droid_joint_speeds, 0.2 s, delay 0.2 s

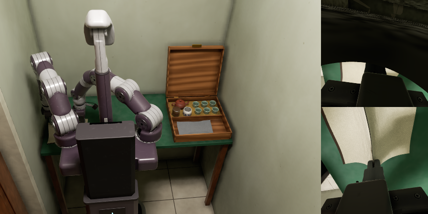R joints -48 54 18 72 0 36 -41, 382 170 75, 0 0 -100, 100 -1 0, 2. L joints 25 38 24 103 -1 14 66, 386 341 76, 1 0 -100, 100 0 1, 2. Torso joints 734. Base. Camera -944 -53 1350, 74 -13 -66, -13 -99 6

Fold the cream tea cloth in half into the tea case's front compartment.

[0.00, -0.23, -0.03, 0.13, 0.00, 0.14, 0.00, 1.00, -0.02, -0.26, -0.08, 0.14, 0.01, 0.21, 0.01, 1.00, 0.000, 0.000, 0.000, 0.00]
